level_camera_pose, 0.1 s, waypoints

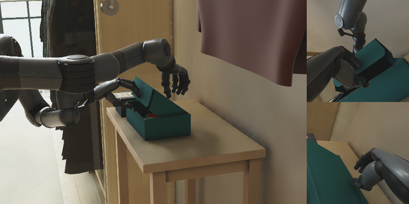R 57 387 1550, -1 98 21, 61 -16 77, 25, tips 16 26 124, 25 68 124, 6 68 125, -14 68 121. L -83 398 1497, 79 57 22, -55 82 -15, 31, tips 17 -23 124, 26 -71 125, 6 -71 125, -15 -70 121. Base. Camera 511, -1 26 96, 100 3 0
R514597638499598521561484577025t500500500i500500500m500500500r500500500 L479600624579557522445582485031t500500500i500500500m500500500r500500500 B500500500

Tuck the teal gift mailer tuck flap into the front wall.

R513598637498598521561485578030t501495501r500499500 L478604624578558522444581484031i500500499m500499500r500501500
